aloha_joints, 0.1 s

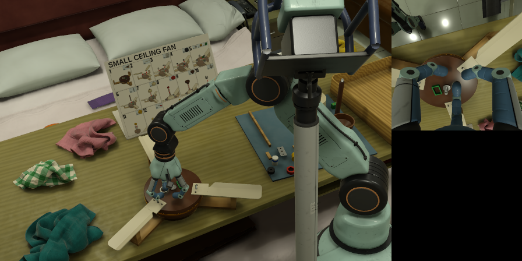R joints -48 33 92 1 48 0, 331 423 114, -7 9 -99, 69 72 2, 26, tips 0 -27 134, 16 9 129, -16 9 129. Torso joints 266. Base. Camera -707 728 1290, 70 -28 -65, -42 -91 -6
[-0.833, 0.571, 1.606, 0.015, 0.845, 0.005, 0.18, 0.000, -0.027, 0.134, 0.016, 0.009, 0.129, -0.016, 0.009, 0.129, 0.266, 0.000, 0.000, 0.000]

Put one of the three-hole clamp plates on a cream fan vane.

[-0.737, 0.497, 1.728, 0.013, 0.804, -0.018, 0.24, 0.000, -0.025, 0.132, 0.021, 0.012, 0.133, -0.022, 0.012, 0.132, 0.266, 0.000, 0.000, 0.000]
